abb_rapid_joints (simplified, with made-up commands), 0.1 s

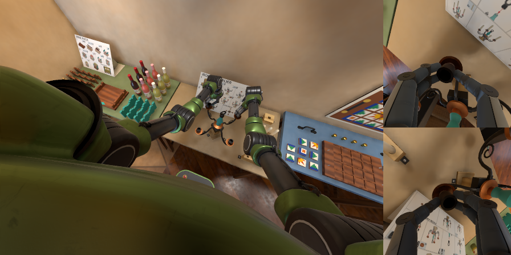R joints -10 38 47 -17 -70 -131, 676 -115 1013, -24 17 -95, -78 55 30, 22, tips 0 -20 144, 12 20 146, -12 18 146. L joints -10 37 48 17 -70 130, 672 114 1012, -17 25 -95, 53 -80 -30, 21, tips 0 20 144, 12 -20 146, -12 -18 146. Torso joints 844. Base. Camera 94 23 1827, 39 16 -91, 38 -92 0
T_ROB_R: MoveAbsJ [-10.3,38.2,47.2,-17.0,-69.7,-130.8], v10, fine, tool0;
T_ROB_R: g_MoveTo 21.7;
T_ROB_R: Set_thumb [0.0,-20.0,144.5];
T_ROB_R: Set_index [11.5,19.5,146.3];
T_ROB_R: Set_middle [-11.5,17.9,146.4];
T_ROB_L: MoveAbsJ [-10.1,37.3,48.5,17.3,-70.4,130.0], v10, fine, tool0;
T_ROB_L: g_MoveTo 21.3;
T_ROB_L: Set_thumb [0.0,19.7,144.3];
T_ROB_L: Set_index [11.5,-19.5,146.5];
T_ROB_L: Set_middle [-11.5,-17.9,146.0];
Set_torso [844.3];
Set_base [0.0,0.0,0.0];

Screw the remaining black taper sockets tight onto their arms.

T_ROB_R: MoveAbsJ [-10.4,38.0,47.4,-23.1,-82.6,-95.4], v300, fine, tool0;
T_ROB_R: g_MoveTo 6.7;
T_ROB_R: Set_thumb [0.0,1.9,134.5];
T_ROB_R: Set_index [11.5,0.6,139.3];
T_ROB_R: Set_middle [-11.5,-0.1,139.4];
T_ROB_L: MoveAbsJ [-10.2,37.4,48.5,22.7,-83.4,95.0], v300, fine, tool0;
T_ROB_L: g_MoveTo 6.8;
T_ROB_L: Set_thumb [0.0,-3.0,134.5];
T_ROB_L: Set_index [11.5,0.0,138.8];
T_ROB_L: Set_middle [-11.5,-1.0,139.4];
Set_base [0.1,0.0,0.0];
